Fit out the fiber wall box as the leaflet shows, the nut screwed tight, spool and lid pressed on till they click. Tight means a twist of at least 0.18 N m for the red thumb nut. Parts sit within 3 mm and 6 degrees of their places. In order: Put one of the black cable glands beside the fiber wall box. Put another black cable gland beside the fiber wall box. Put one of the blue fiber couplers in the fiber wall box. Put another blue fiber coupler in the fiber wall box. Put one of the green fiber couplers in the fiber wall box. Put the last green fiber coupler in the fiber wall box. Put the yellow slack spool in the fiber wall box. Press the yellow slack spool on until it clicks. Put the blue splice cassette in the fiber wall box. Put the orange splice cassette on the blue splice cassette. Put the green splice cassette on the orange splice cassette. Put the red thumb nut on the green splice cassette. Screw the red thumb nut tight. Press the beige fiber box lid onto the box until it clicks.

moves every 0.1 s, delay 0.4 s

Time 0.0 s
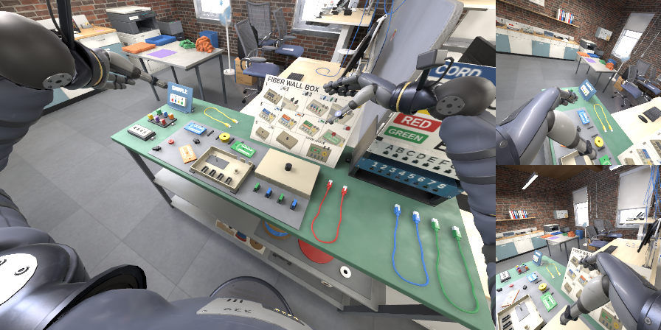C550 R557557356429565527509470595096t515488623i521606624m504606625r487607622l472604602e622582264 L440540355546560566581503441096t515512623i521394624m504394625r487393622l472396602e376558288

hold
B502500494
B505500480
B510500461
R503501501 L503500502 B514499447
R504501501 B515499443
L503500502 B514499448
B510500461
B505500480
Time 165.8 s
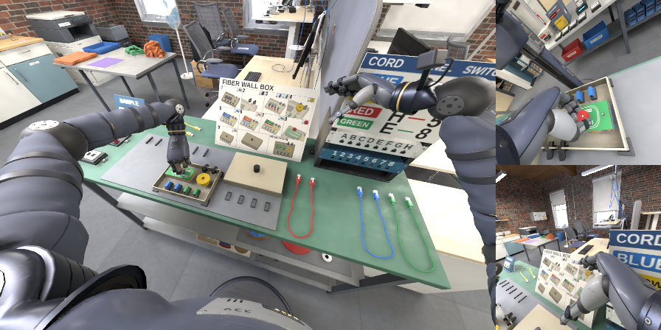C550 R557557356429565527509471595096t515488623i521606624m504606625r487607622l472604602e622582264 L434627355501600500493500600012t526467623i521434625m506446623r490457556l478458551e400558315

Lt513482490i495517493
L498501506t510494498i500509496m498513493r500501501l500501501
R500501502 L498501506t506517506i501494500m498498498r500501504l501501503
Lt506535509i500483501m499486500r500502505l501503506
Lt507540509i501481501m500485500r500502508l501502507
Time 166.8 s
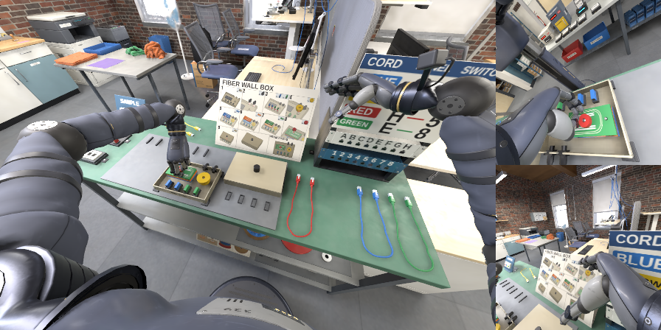C549 R557557356429565527509470595096t515488623i521606624m504606625r487607622l472604602e622582265 L434625355500600500494500600024t509465621i524426625m507427625r490460564l479461558e399558316

Lt498490500
hold
L500500501
Lt500499500
hold
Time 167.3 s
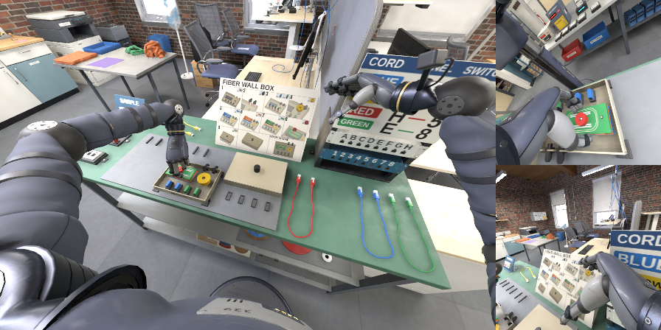C550 R557557356429565527509470595096t515488623i521606624m504606625r487607622l472604602e622582264 L434627355500600500493500600047t516487624i524425625m506425625r490460566l479461559e400558315

hold
hold
L499500500500488500500t500499500m500501500
L499500500500474500500t500489499i500505500m500505499r500500499l500500499e490499493
L499500500500460500500t500497500i500503500m500503500r500500501l500500501
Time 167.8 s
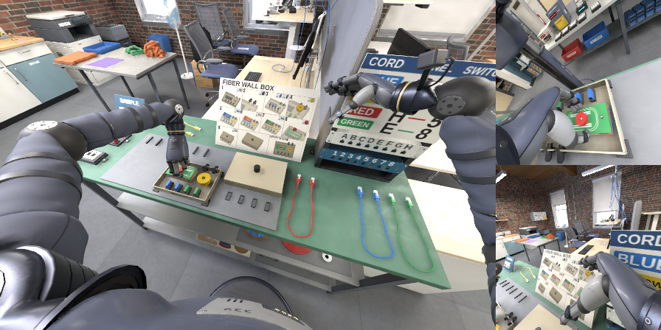C550 R557557356429565527509470595096t515488623i521606624m504606625r487607622l472604602e623582264 L434627355500600500493500600042t515482624i524425625m506425625r490460566l479461559e400558315

L499499500500451500500t500490498i499506499m500505499r500500499l500499500
L499499499500455499500t500502500i500499500m500500501r500500501l500500501
L500499499500467499500i500499500m500499500e479497480
L500500499500482499500
Lt500502501
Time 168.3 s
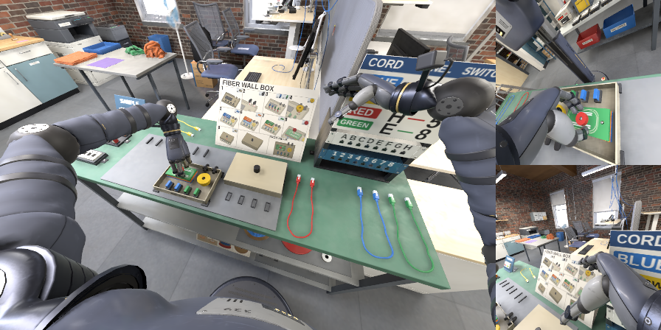C550 R557557356429565527509470595096t515488623i521606624m504606625r487607622l472604602e622582264 L434627355499600500459500591033t515476624i524428625m506428625r490460565l479461559e396559312

L501500500500499500500
hold
hold
Lt500495500i500503500m500504500
Lt500494500i500504500
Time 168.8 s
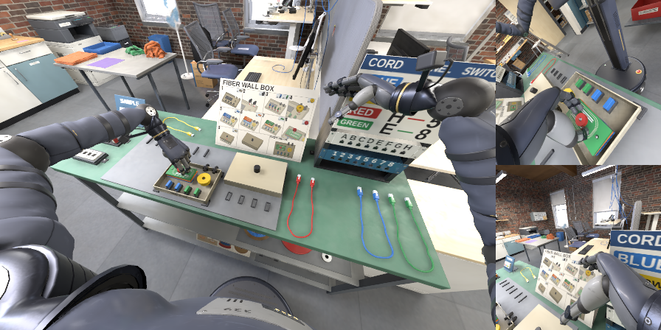C550 R557557356429565527509470595096t515488623i521606624m504606625r487607622l472604602e623582264 L433627355500600500420500560034t515478624i523428625m506428625r490460566l478461560e387559304

Lt500494500i500504500m500504500
Lt500495500i500504500m500504500
Lt500500499i500504500m500504500
Li500504500m500504500
Li500504500m500504500
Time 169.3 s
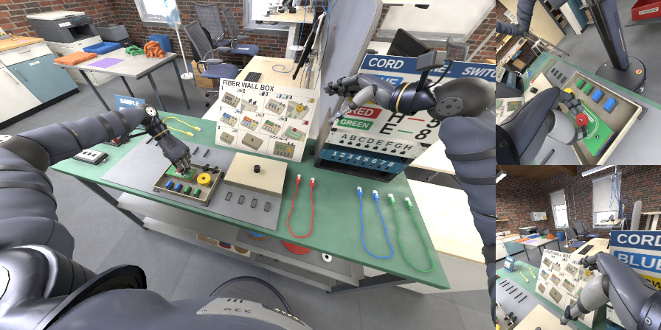C550 R557557356429565527509470595096t515488623i521606624m504606625r487607622l472604602e623582264 L434627355500600500420500560027t515474625i523431625m506432625r490460566l478461560e387558304

Li500504500m500504500
Lt500501500i500505500m500505500
Lt500493499i500503499m500503499r500500499l500500499
Lt502475492i498510496m499510495r500500497l501499498
Lt504460483i497518492m499517491l501500497
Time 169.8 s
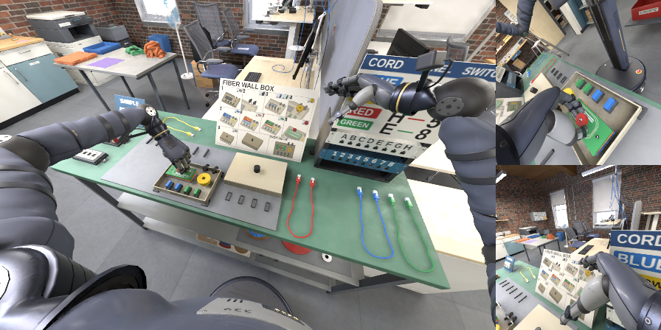C550 R557557356429565527509470595096t515488623i521606624m504606625r487607622l472604602e622582264 L434627355500600500420500560022t515474624i524437625m506438625r490460566l478461560e387559304

L500499500500501500500t505458479i497521491m499519489r500500497l501499497
L500499500500505500500t505458479i496522490m499520489r500500497
L500499500500510500500i495522490m498521489r500500497l501500498
L500499500501516500500i496523490r500500497l500500498
L500500500501520500500l500500498
L500500500500522500500t501459479i491520491r500499497l500500498
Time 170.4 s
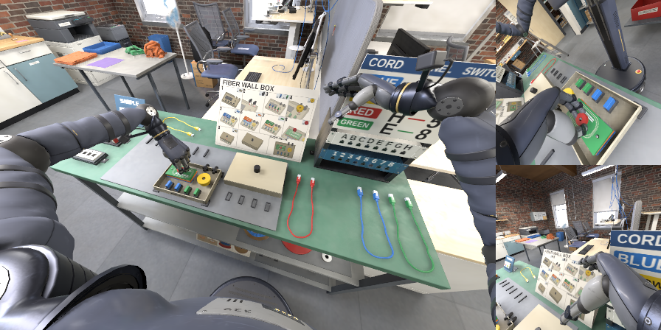C550 R557557356429565527509470595096t515488623i521606624m504606625r487607622l472604602e623582264 L434627355500600499422500562016t517471624i524439625m507440625r490460562l479460556e388559304

L499500499500523500500
L499500500500524500500i492522490r500499498l500499498e514497512
L500500501500523501500
R500501501 L500500502500518501500t496460479m498520489r500499499
L500500501500513500500
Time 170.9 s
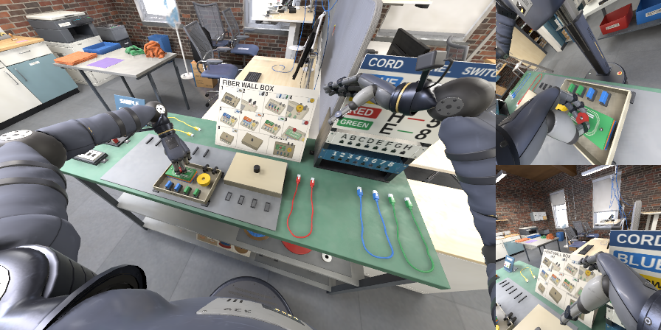C550 R557557356429565527509470595096t515488623i521606624m504606625r487607622l472604602e622582264 L434627355500600500445500583015t522470624i525438625m507441625r490459558l479460553e392559308

L499500501500507500500t491461480r500499499l500499499
hold
Lt490461479m498518490r499499499
hold
L499500500
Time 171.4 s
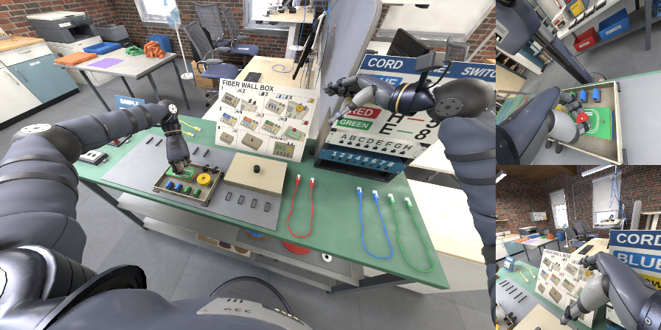C550 R557558356429565527509470595096t515488623i521606624m504606625r487607622l472604602e622582264 L434627355500600500474500597015t525469623i523438625m507441625r490458557l478459552e397559313

Lt490461480m500518490
hold
hold
Lt496470487i498519492m503516491
Lt497489497i500507498m502506498
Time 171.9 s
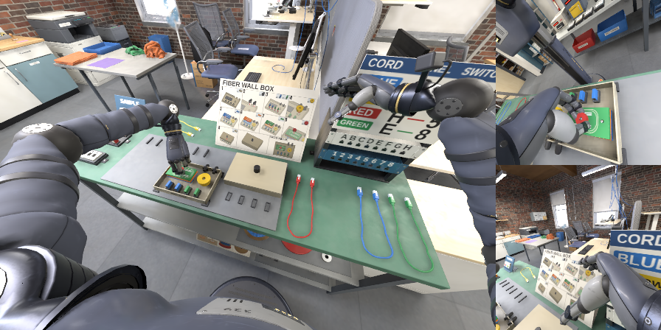C550 R557558356429565527509470595096t515488623i521606624m504606625r487607622l472604602e623582264 L434627355500600500475500597014t523469623i523438625m505442624r490457556l478458551e398559313

Lt500501500i500499500m501499500
Lt499502500i500498500m500498500
Lt499503500i499497500m499497500
Lt499503500i500496500m499496500
Lt496509500i500490499m501488500r500500503l501502504
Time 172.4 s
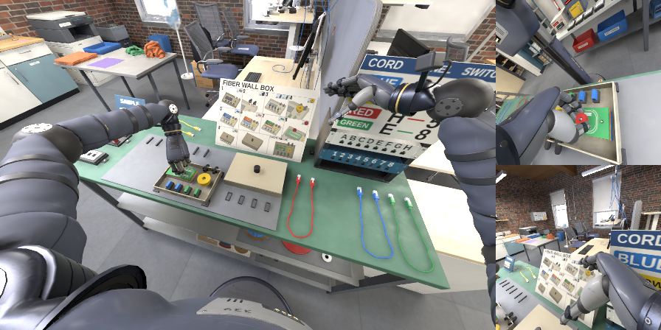C550 R557558356429565527509470595096t515488623i521606624m504606625r487607622l472604602e622582264 L433627355500600500475500597015t523470624i523437626m502442624r490457556l478458551e398559313

Lt495507501i501493500m502489501r500501504l500501503
Lt495504501m503492501r500502507l501502505
Lt496501500i501500500m503497500r500501504l500500503
L500500500m502499500r500499503l500500503
Lt499500500r500500502l500500502
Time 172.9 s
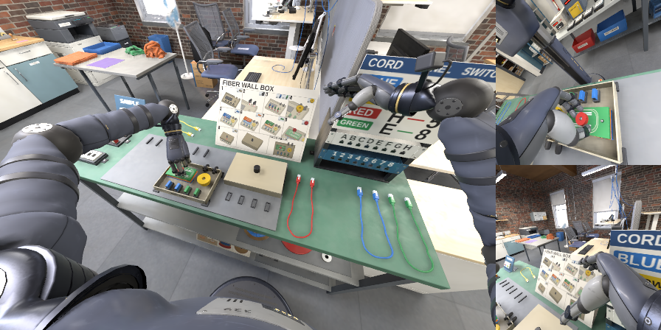C550 R557558356429565527509470595096t515488623i521606624m504606625r487607622l472604602e622582264 L434627355500600500475500597032t520477624i522428625m502432625r490458558l478460553e398559313

Lr500500502
Ll501500501
Lr500501501l501500501
Lr500501501
hold
L500500500500499500500t500499500r500500501
L500500500500489500500t500494499i500502500m500502499r501500500
L499499499500478500500t500499500i500499500m501500500r500500501
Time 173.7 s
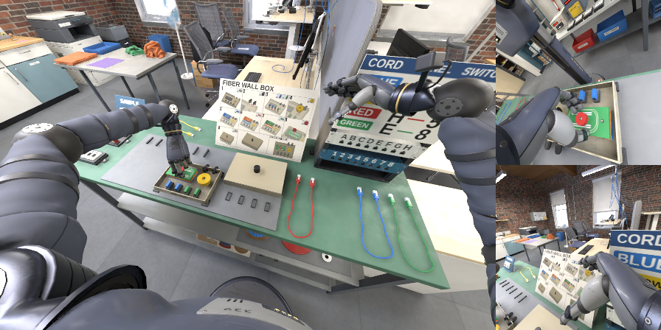C550 R557558356429565527509470595096t515488623i521606624m504606625r487607622l472604602e623582264 L434627355500600500475500597037t515480625i524427625m506427625r490460565l479461559e398559313

L499499499500473500500i500501500m501501500
L499499499500474500500e484497486
L499499500500483500500i500501500
hold
hold
hold
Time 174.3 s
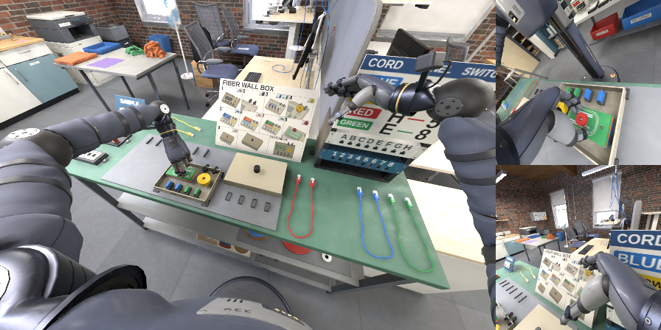C550 R557557356429565527509470595096t515488623i521606624m504606625r487607622l472604602e623582264 L434627355500600500443500582035t515478624i524428625m507428625r490460566l479460559e393559309

Lt500496500i500504500m500504500
Lt500495500
Lt500495500i500504500m500505500
Lt500495500i500504500m500504500
Lt500496500i500504500m500504500
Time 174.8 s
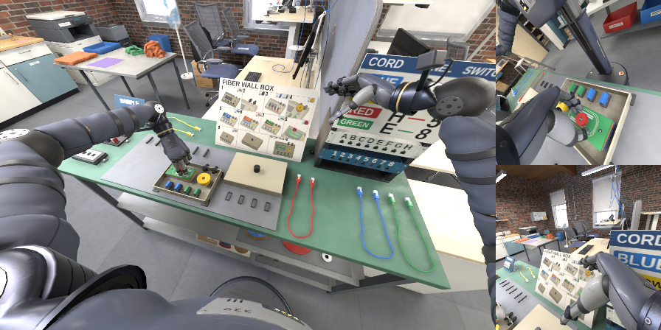C550 R557557356429565527509470595096t515488623i521606624m504606625r487607622l472604602e622582264 L433626355500600500438500579033t515477625i524429625m507429625r490460566l479460559e392558308

Lt499500500i500504500m500505500
Li500505500m500505500
Lt500490498i500503499m499503499r500500499
Lt503472490i498510496m499510495r500500497l500500498
Lt505458480i497518493m499517491
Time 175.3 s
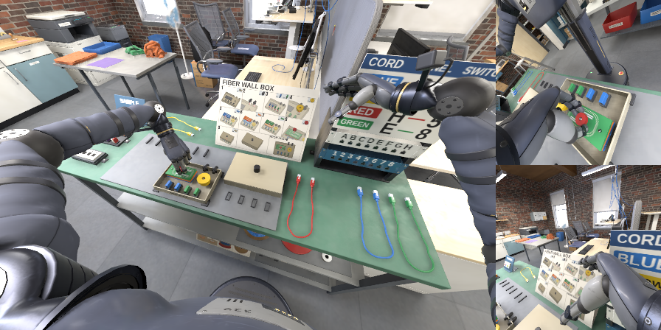C550 R557557356429565527509470595096t515488623i521606624m504606625r487607622l472604602e622582264 L433626355500600500438500579022t515472625i524435625m507436625r490460566l479460559e392558308

Lt506457477i497520492m499520490r500500497l501500497
L501500499500505500500t507457477i497522491m499521489r500500497
L501500499500510500500r500500497l501499498
L501500500500516500500r500500497l500500498
L499500499500520500500t503457477i494521491r500500497l500500498
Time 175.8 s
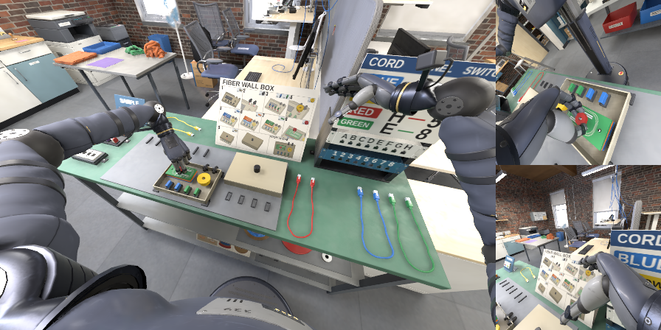C550 R557557356429565527509471595096t515488623i521606624m504606625r487607622l472604602e623582264 L433626355500600500438500579017t515469624i524437625m507437625r490460564l479460557e392558308

L499500499500523500500
L499500500500523500500r500499497l500499498
L499500500500523500500e512496510
L498500500500523500500t497458478l500499498
L497500500500519501500t494459478i497524490m496518490r500499499
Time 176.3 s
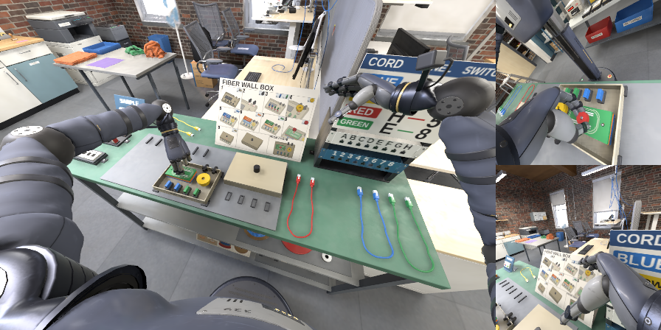C550 R557557356429565527509470595096t515488623i521606624m504606625r487607622l472604602e622582264 L434627355500600500460500592016t521469624i525437625m510439625r490460559l479460554e395559311

L497500500500514501500
Lt491460478m498516491r500498499
L499500500500503500500t491462479i492521491m501516491l500499500
hold
hold
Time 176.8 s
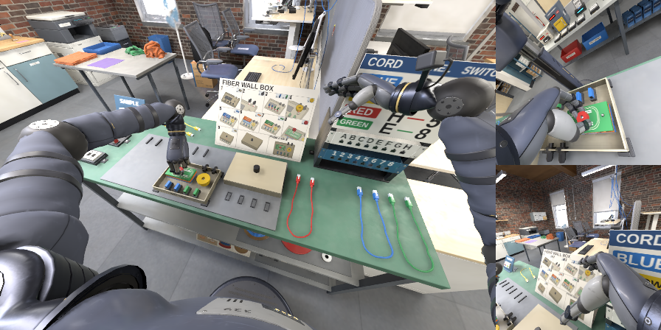C550 R557557356429565527509470595096t515488623i521606624m504606625r487607622l472604602e622582264 L434627355500600500497500600012t526466623i527437625m505441624r490459557l478459551e400558315

Lt490463480
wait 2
Lt495470486i494517493m502514492
Lt496490497i497506499m501505498
Lt500501500i500499500m500499500
Lt499502500i501498500m499498500
Lt499503500i501498500m499497500
Lt499503500i500497500m499496500
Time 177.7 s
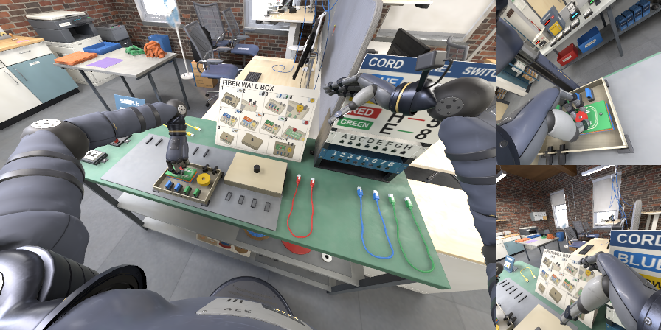C550 R557557356429565527509470595096t515488623i521606624m504606625r487607622l472604602e622582264 L434627355500600500501500600011t524465623i528437625m504441624r490457556l478458551e401558316

Lt494512501i498491500m500488501r500502504l501502503
Lt493510501i497493500m502486501r500501504l500501503
Lt493507501i496496500m503492501r500502507l500501504
Lm503499500l500501502
Lt497500500r500501505l500500502
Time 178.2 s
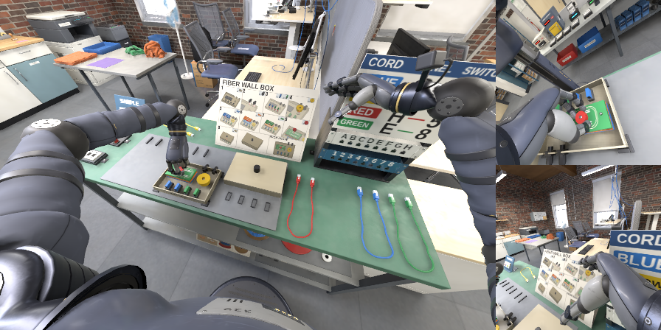C550 R557557356429565527509470595096t515488623i521606624m504606625r487607622l472604602e622582264 L434627355500600500502500600019t525469623i529434625m502437624r490457556l478458551e401558316

Lr500500502l501501504
Lr500500502l501501503
Ll501501503
hold
hold
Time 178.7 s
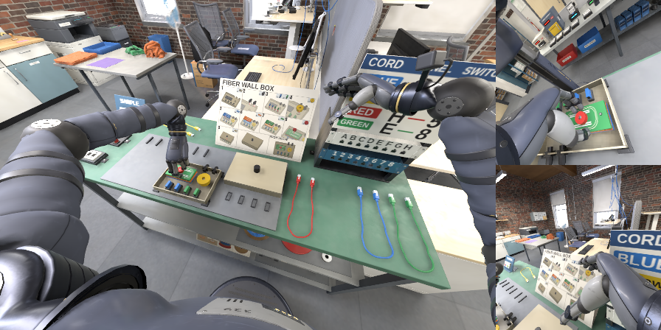C550 R557557356429565527509470595096t515488623i521606624m504606625r487607622l472604602e622582264 L433627355500600500502500600038t516479625i524427625m506427625r490460564l478460556e401558316

L500499499500488500500t500497500i499501500
L499499498500474500500t500493499i499504500m500503500r500500498l500500498
L498500498500459500500t499500500i500501500m500501500r499500500l499500500
L499500499500451500500t500502500l500500501e474500478
L499499499500456499500r500500501l500500501
L500498500500467499500
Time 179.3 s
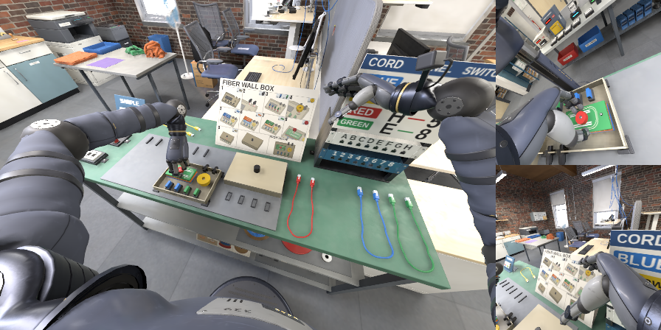C550 R557557356429565527509470595096t515488623i521606624m504606625r487607622l472604602e622582264 L434627355500600500495500600036t515478625i524427625m506427625r490460566l479461560e400558315

L501499500500482500500
hold
hold
L500500500501500499500
hold
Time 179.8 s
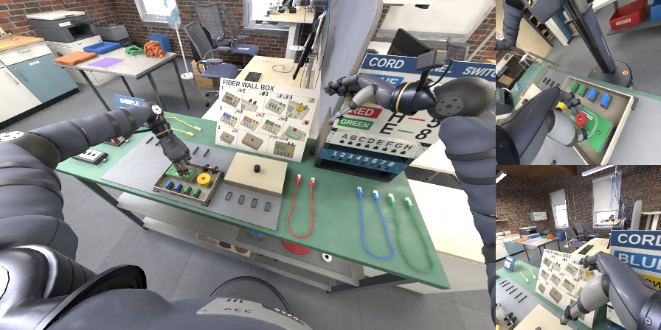C550 R557557356429565527509470595096t515488623i521606624m504606625r487607622l472604602e623582264 L433626354500600500429500571035t515478624i524428625m506428625r490460566l478461560e389559306

L500500499500500500500
hold
Lt500496500i500504500m500504500
Lt500495500i500505500
Lt500495500i500505500m500504500
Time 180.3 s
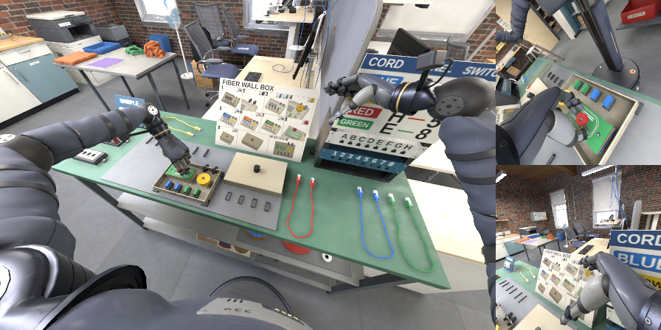C550 R557557356429565527509470595096t515488623i521606624m504606625r487607622l472604602e622582264 L433626354500600500425500567035t515478624i524428625m506428625r490460566l478461560e388559305

Lt500496500i500505500m500504500
Lt500501500i500505500m500504500
L500500500i500505500m500504500
Li500506500m500504500
Li499500500m500504500
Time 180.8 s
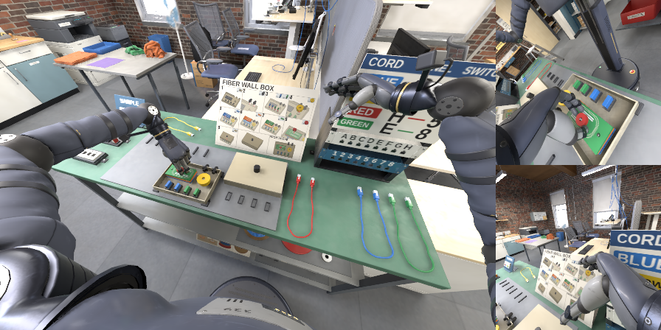C550 R557557356429565527509470595096t515488623i521606624m504606625r487607622l472604602e623582264 L433626354500600500425500567026t515474624i524434625m506432625r490460566l478461560e388559305

Lm500505500
Lt500492498i499506498m500503498
Lt502478494i498514496m500509496r500500497l501500498
Lt503467487i497520493m499514492
L499500500500501500500t504466486i497520492m499516492r500500497l501500497
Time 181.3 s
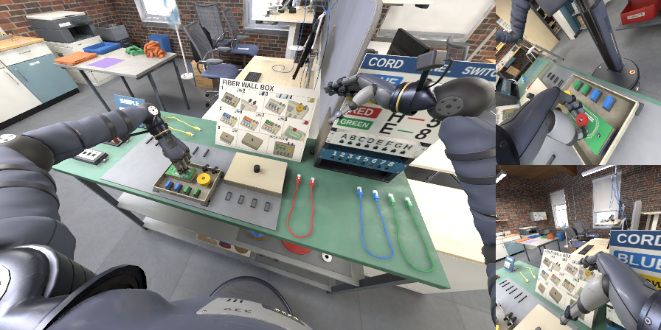C550 R557557356429565527509470595096t515488623i521606624m504606625r487607622l472604602e622582264 L433626354500600500426500567022t515475624i524437626m506438625r490460566l478461560e388559305

L500500500500505500500t503468487m500515493r500500497
L500500500500510500500t504465484i496522491m500516492r500500497l501500497
L500500500500516500500t503461481i495524490m500518491r500500497
L499500500500520500500t503459479i496525489m499518490r500500497l500500498e513497513
L499500500500523500500t501460479i498526488r500499497l500500498
L499500500500523500500l500499498
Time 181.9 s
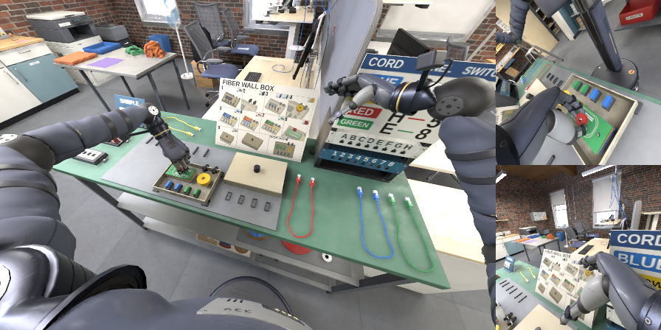C550 R557557356429565527509470595096t515488623i521606624m504606625r487607622l472604602e623582264 L433627354500600500429500570017t517471624i525439626m506440624r490460562l479461556e389559306

L500500500500523500500t500463482m503514492r500499498l500499498
L501500500500522500500
L500500499500518501500t497462481i499530487m503515492r499499499l500499499
L498500499501513501500t494462481
L497500500501507500500i498528487m499515492r499499499l500499499
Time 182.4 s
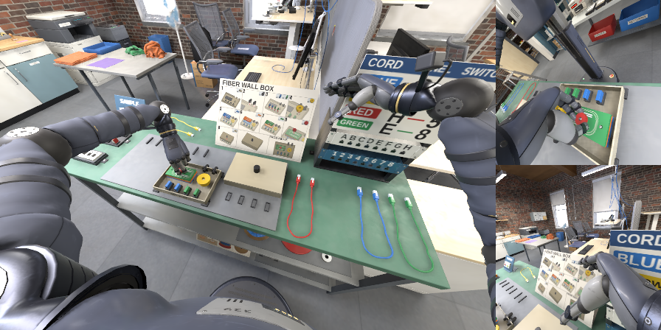C550 R557558356429565527509470595096t515488623i521606624m504606625r487607622l472604602e623582264 L433627354500600500460501592014t519469623i520436626m501443624r491460558l479460553e396559312

L497500500500503500500t491461480i495527488r500498499
hold
hold
Lt492462481i498528487m503515492
hold
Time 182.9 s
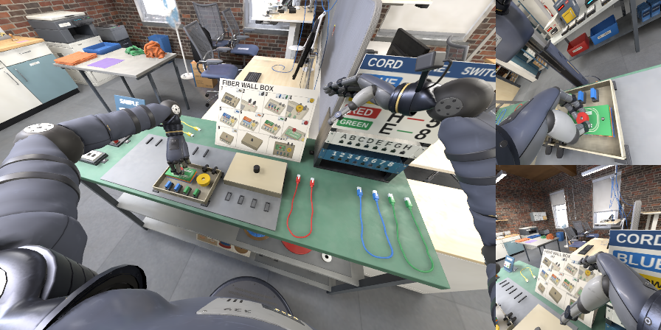C550 R557558356429565527509470595096t515488623i521606624m504606625r487607622l472604602e622582264 L433627354500600500483500599014t524469623i525438626m505443624r490459556l478459551e398559314

hold
Lt496480493i498515495m503509496
Lt501500500i499500500m500501500
Lt500501500i499498500m499499500
Lt498502500i499497500m499497500
Lt498503500i499497500m499496500
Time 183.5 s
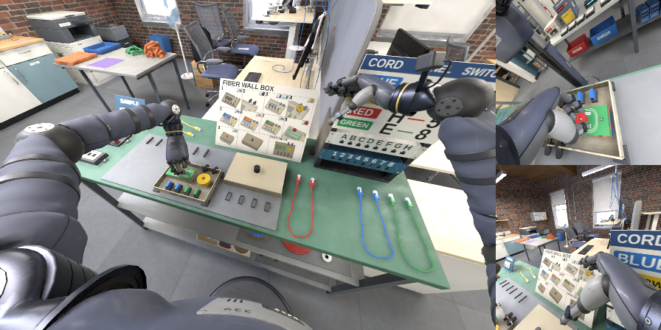C550 R557558356429565527509470595096t515488623i521606624m504606625r487607622l472604602e622582264 L433627354500600500484500599013t521469623i523438626m502443624r490457556l478459551e399559314

Lt497507500i500492499m500490500r500501502l500501501
Lt496508500i501493499m501486500r500503503l500502505
Lt495505501m503490501r500502506
Li501499500m503496501r500501504
Li501500500m503499501l501500502
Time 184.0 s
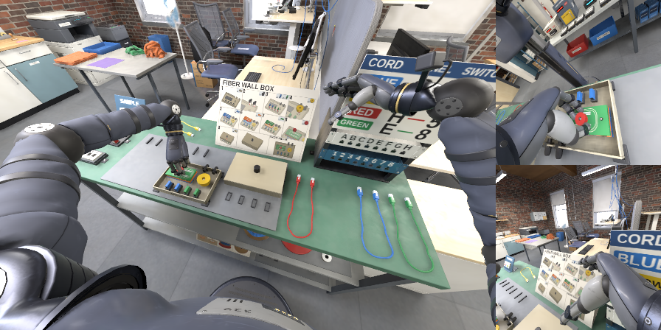C550 R557558356429565527509470595096t515488623i521606624m504606625r487607622l472604602e623582264 L433627354500600500484500599022t521473624i521433626m501439624r490457556l478459551e399559314

Lt499500500m503500500r500500502l501500502
Lt499500500m502500500
Lr500500502l500500502
Lr500500502l500500502
Lr500500502
